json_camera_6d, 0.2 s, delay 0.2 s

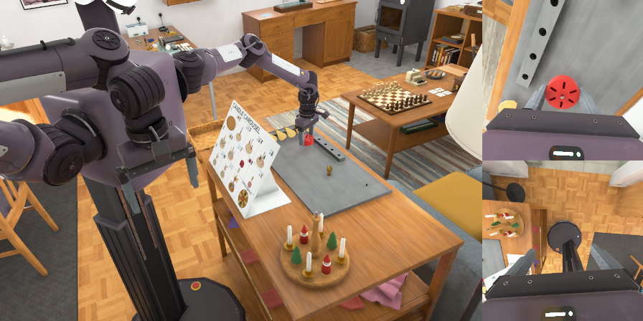R -145 62 651, 9 82 57, -85 36 -39, 110. L 289 -94 1502, 9 81 58, -70 46 -55, 61. Base. Camera 1651, -9 -82 -57
{"right": {"position": [-0.145, 0.062, 0.651], "rotation": [0.524, 0.448, -0.724, -0.847, 0.360, -0.390], "gripper": 0.110}, "left": {"position": [0.289, -0.094, 1.502], "rotation": [0.713, 0.352, -0.607, -0.696, 0.464, -0.548], "gripper": 0.061}, "base": [0.000, 0.000, 0.000]}

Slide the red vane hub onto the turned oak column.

{"right": {"position": [-0.145, 0.062, 0.651], "rotation": [0.524, 0.448, -0.724, -0.847, 0.362, -0.390], "gripper": 0.110}, "left": {"position": [0.270, -0.069, 1.406], "rotation": [0.683, 0.368, -0.631, -0.725, 0.445, -0.525], "gripper": 0.051}, "base": [0.000, 0.000, 0.000]}
